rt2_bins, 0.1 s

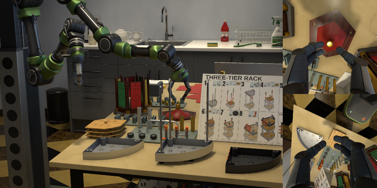R 404 -398 263, 0 0 -100, -49 87 0, 19, tips 0 -18 145, 12 18 147, -12 17 146. L 728 86 99, -6 -1 -100, 97 24 -6, 32, tips 0 25 146, 12 -24 147, -12 -24 146. Base. Camera 1209 -2120 639, -29 93 -22, 96 29 -2

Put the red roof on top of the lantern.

0 128 128 128 128 128 128 217 128 128 128 128 128 128 128 128 128 128 128 126 128 128 128 188 128 128 128 128 128 128 128 128 128 128 128 128
